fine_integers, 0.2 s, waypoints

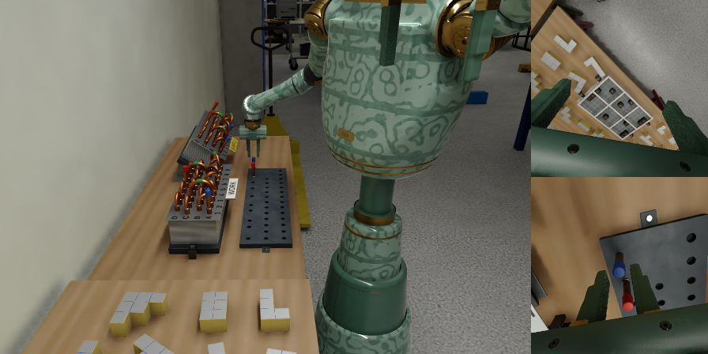R 60 -630 79, 0 0 -100, -84 54 -1, 26. L 413 414 636, 0 0 -100, -1 100 0, 110. Base. Camera 848 739 727, -47 -77 -43, -85 53 -2
5991,-62996,7938,-15007,27585,-88,2641,41337,41377,63647,-164,31371,27,11000,0,0,0

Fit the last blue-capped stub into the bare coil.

6055,-62914,6208,-14994,27605,-91,2201,41377,41343,63636,-164,31377,28,11000,-1,-1,1
